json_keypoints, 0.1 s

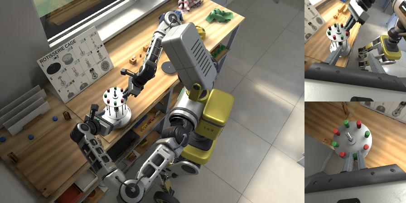R 386 41 234, 46 21 -87, 42 -91 1, 12. L 351 237 312, -10 -81 -57, -99 13 0, 80. Base. Camera -8 722 1276, 19 -55 -81, -91 -42 7
{"right": {"points": [331.5, 16.1, 337.7, 379.4, 55.6, 233.7, 393.1, 26.3, 233.9]}, "left": {"points": [363.8, 334.4, 380.7, 301.9, 243.1, 311.9, 401.1, 230.5, 312.0]}, "base": [0.0, 0.0, 0.000]}

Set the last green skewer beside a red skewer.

{"right": {"points": [332.4, 16.4, 337.7, 378.0, 60.9, 233.7, 396.4, 21.5, 233.9]}, "left": {"points": [364.0, 334.5, 380.8, 302.1, 243.3, 311.9, 401.3, 230.7, 312.0]}}
